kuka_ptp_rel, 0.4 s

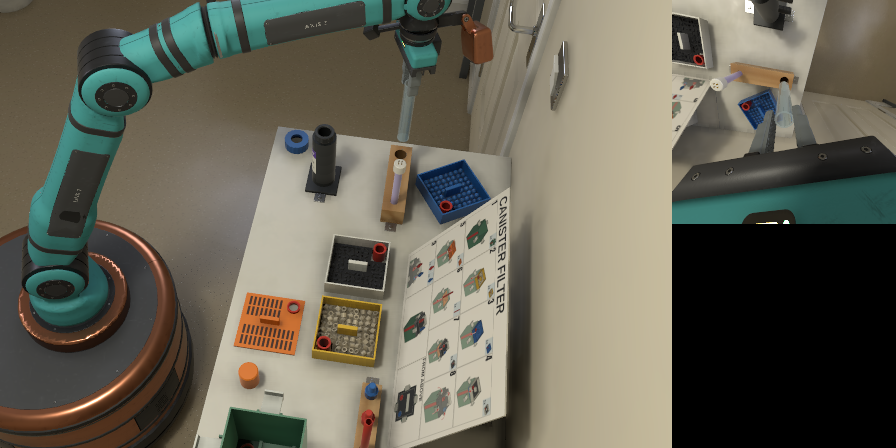R joints 2 20 64 0 96 -2, 849 -27 258, 0 0 -100, 0 100 0, 24. Camera 424 -1009 1294, 16 55 -82, 97 -24 3

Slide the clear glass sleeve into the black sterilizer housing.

PTP_REL {A1 0.12, A2 -5.26, A3 1.17, A4 0.00, A5 4.07, A6 -0.13}
GRIP(16.3)
